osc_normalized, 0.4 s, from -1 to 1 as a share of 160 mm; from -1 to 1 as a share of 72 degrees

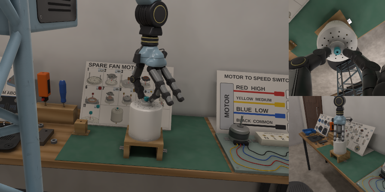R 564 -231 1006, -2 -1 -100, -60 -80 2, 27, tips 0 -26 176, 30 125 157, 0 24 178, -30 125 157. Base. Camera -286 -278 1285, 95 6 -32, 9 -99 6

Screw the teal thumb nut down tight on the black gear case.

[-0.002, 0.004, -0.002, -0.002, 0.000, -0.673, 0.64, 0.000, 0.000, 0.000, 0.000, 0.000, 0.000, 0.000, 0.000, 0.000, 0.000, -0.007, 0.002, 0.000, 0.000, 0.000]
